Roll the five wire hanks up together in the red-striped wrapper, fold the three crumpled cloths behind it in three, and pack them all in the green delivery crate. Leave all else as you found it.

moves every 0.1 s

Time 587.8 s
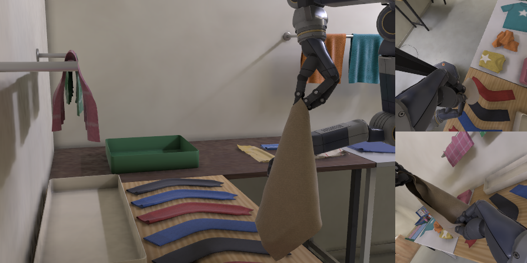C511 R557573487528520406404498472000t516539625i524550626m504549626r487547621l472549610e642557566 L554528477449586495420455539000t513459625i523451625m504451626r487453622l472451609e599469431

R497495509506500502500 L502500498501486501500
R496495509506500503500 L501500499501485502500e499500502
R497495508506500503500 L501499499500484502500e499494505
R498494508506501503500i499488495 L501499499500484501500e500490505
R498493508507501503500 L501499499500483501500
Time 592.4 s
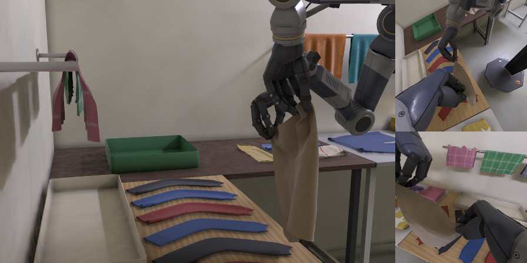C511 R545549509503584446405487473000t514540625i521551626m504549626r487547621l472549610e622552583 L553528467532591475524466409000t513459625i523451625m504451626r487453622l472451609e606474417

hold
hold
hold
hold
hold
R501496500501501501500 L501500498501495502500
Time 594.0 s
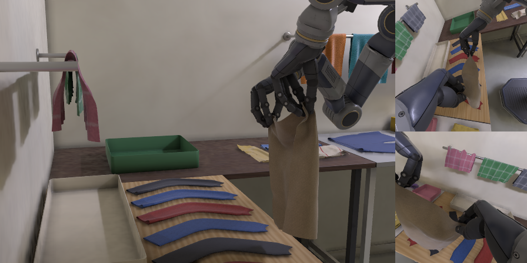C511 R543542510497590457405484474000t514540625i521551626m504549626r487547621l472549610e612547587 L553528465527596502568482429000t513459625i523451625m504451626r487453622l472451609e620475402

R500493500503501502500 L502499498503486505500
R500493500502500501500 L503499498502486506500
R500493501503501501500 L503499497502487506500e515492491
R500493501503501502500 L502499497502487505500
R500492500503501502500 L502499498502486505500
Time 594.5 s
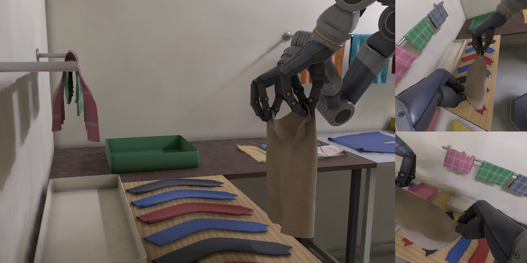C511 R543538510494592462405483474000t514540625i521551626m504549626r487547621l472549610e607544587 L553528464516598512585492448000t513459625i523450625m504451626r487453622l472451609e629472396

R500493501503500501500 L502500498502486506500
R499493501503500502500 L502499498502486506500
R500493501503501502500 L502499498502486505500
R500493501 L502499498501486505500e507493498
R500493500502500501500 L502500498500486505500e505497498
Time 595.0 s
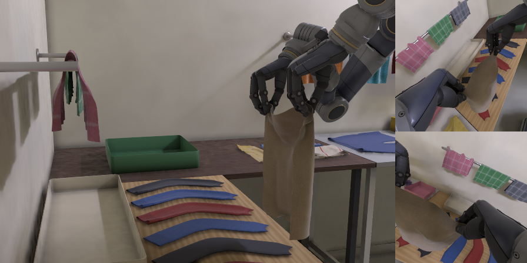C511 R542535510491594467405482475000t514540625i521551626m504549626r487547621l472549610e602541588 L553528462502598517596503472000t513459625i523450625m504451626r487453622l472451609e635467394

R500493499503500501500 L502500499499486505500e502503498
R500493499502501502500 L502499499499486505500e499508499
R500494500502501502500 L502499499498486505500
R500493500 L502499499498486505500
R500493500502501501500 L501499499498486505500
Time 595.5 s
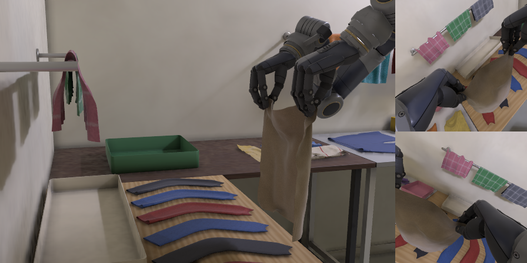C511 R541532510488595470405480475000t514540625i521551626m504549626r487547621l472549610e598538587 L554528461491599514599510495000t513459625i523450625m504451626r487453622l472451609e635469394

R500493500502501501500 L501499499498486505500
R500493499502500501500 L502499499498486505500
R500493499502500502500 L502499499499486505500e488501507
R500494500502501502500 L502499500499487505500
R501496500 L501499500499491503500
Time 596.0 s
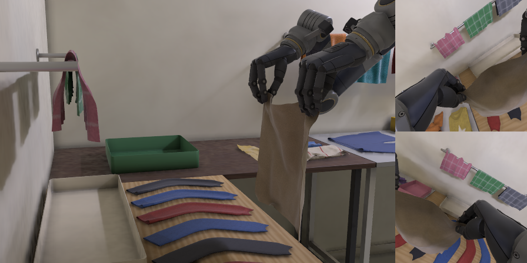C511 R540528510485596474405479475000t514540625i521551626m504549626r487547621l472549610e594535586 L554528460478597506595520522000t514459625i523450625m504452626r487453622l472451609e630470396

hold
hold
hold
hold
hold
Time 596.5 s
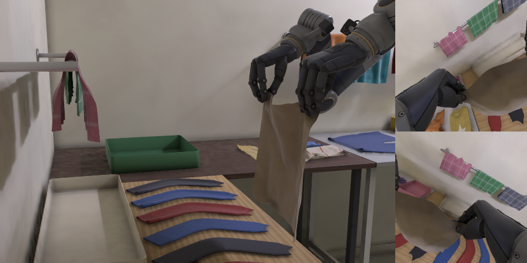C511 R540528510485596475405479475000t514540625i521551626m504549626r487547621l472549610e593535586 L553528460477597505594521525000t514459625i523450625m504452626r487453622l472451609e629470397

L502499502
hold
L501500501
hold
hold
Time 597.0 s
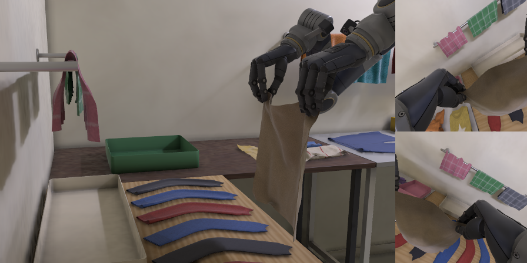C511 R540528510485596475405479475000t514540625i521551626m504549626r487547621l472549610e593535586 L554528460477597505594521525000t514459625i523450625m504452626r487453622l472451609e629470397

hold
hold
hold
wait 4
B501500496
B503499489
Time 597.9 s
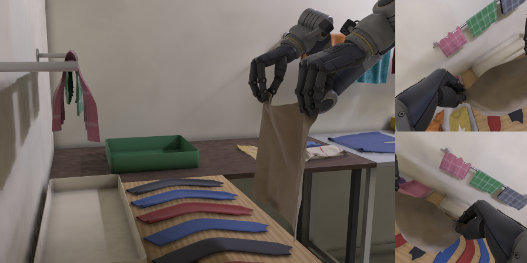C511 R540528511485596475405479476000t514540625i521551626m504549626r487547621l472549610e594535587 L553528461477597505595521524000t514459625i523450625m504452626r487453622l472451609e628470397

B506498482
B508497474
B510497467
B512496460
B514496454
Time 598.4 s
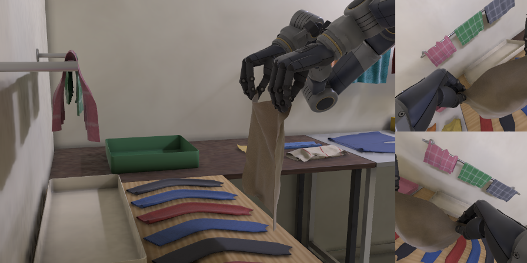C511 R536528525483596476403479486000t515540625i521551626m504549626r487547621l472549610e597535595 L543528474478597507597521515000t514459625i523450625m504452626r487453622l472451609e611470403

B516495447
B517494441
L501499501 B519493436
B520493432
B521493428
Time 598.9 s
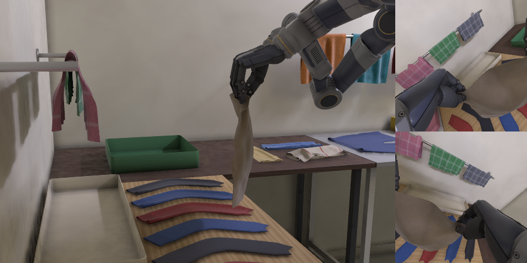C511 R531528561477596482403479511000t515540625i521551626m504548626r487547621l472549610e606535612 L525528510481597513597521490000t513459625i523450625m504451626r487453622l472451609e577470422

B522492424
B523492421
B524492419
B524491418
B525491417
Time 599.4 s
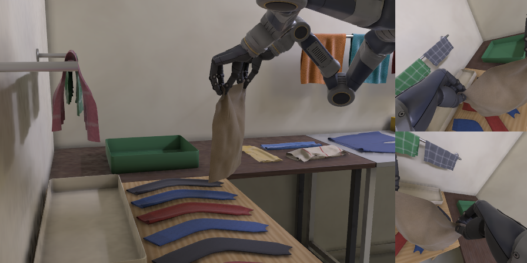C511 R538528604473596489411479540000t515540625i521551626m504548626r487547621l472549610e625535630 L517528557485597518590521461000t513459625i523450625m504451626r487453622l472451609e540470457

B524491417
B524491417
B524491419
B524492421
B522492424
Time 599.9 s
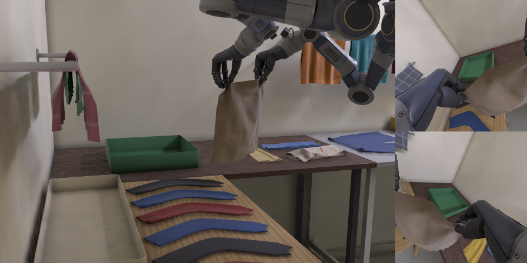C511 R555528640471596497425479563000t515540625i521551626m504548626r487547621l472549610e648535641 L523528601491597521575521437000t513459625i523450625m504451626r487453622l472451609e514470503

B521492427
B520493431
B519494435
B518494440
B516495446
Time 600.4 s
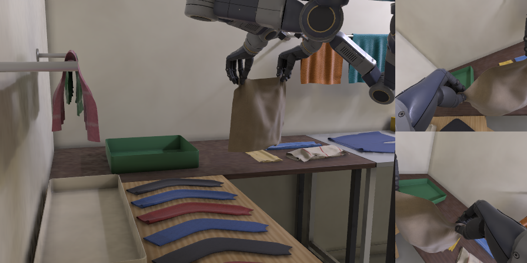C511 R582528670471596505445479581000t516540625i521551626m504548626r487547621l472549610e670535645 L540528641497597523555521419000t513459625i523450625m504451626r487453622l472451609e505470546

B514495453
B512496459
B511497466
B508498473
B506498480
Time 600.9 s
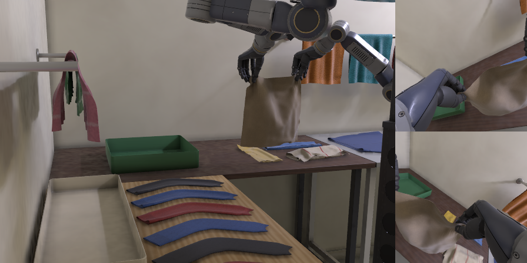C511 R597528681472596509456479587000t516540625i521551626m504548626r487547621l472549610e682535645 L551528658500597523544521413000t513459625i523450625m504451626r487453622l472451609e505470571

B504499488
B502500495
hold
hold
hold
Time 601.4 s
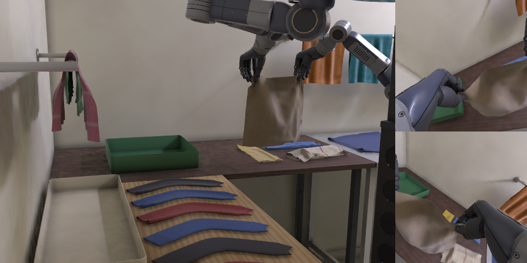C511 R599528682472596510458479588000t516540625i521551626m504548626r487547621l472549610e684535645 L553528660501597523543521412000t513459625i523450625m504451626r487453622l472451609e505470575

hold
hold
hold
hold
hold
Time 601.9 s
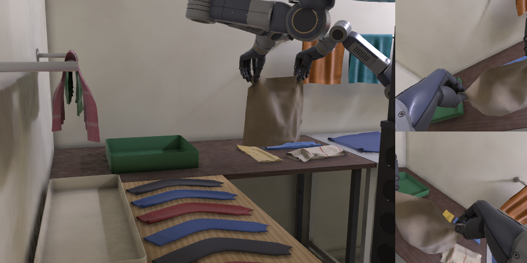C511 R599528683472596510458479588000t516540625i521551626m504548626r487547621l472549610e684535645 L553528661501597523543521412000t513459625i523450625m504451626r487453622l472451609e505470575

hold
hold
hold
hold
hold
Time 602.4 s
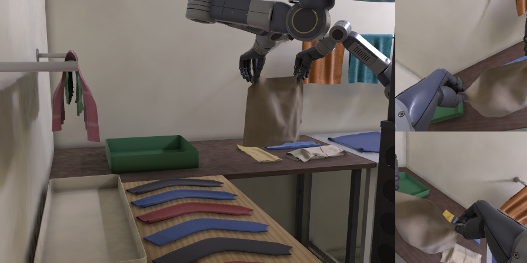C511 R599528683472596510458479588000t516540625i521551626m504548626r487547621l472549610e684535645 L553528661501597523542521412000t513459625i523450625m504451626r487453622l472451609e505470575

R496503499500501500500 L494503502500501500500
R491506500500503500500 L488506504500503500500
R488508501501503500500 L485507506500503500500
R487508501501503500500 L484507506501503501500
R488508501500503500500 L485507506501503501500
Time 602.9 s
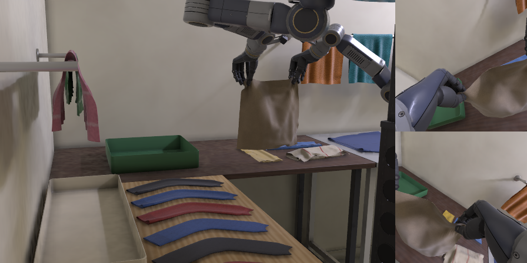C511 R594531683473596512462478590000t516540625i521551626m504548626r487547621l472549610e681536645 L547531663501597523539521410000t513459625i523450625m504451626r487453622l472451609e503472571

R489508500500503500500 L486507505500503501500
R490507500501503500500 L486507505500503500500e499501495
R490507501501504500500 L486507506501503500500
R489507501500504500500 L486507506501503501500
R489508501500503500500 L486507506500503501500
